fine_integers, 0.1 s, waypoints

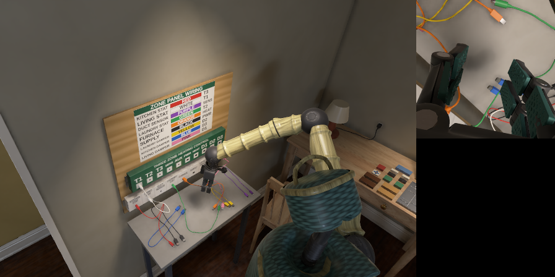R 718 54 175, 6 7 -100, -84 54 -2, 54. Camera -235 454 1332, 72 -29 -63, -34 -94 5
71823,5359,17482,-14718,26754,421,5417

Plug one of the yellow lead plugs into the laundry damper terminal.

71535,1513,15833,-21184,22304,751,5416
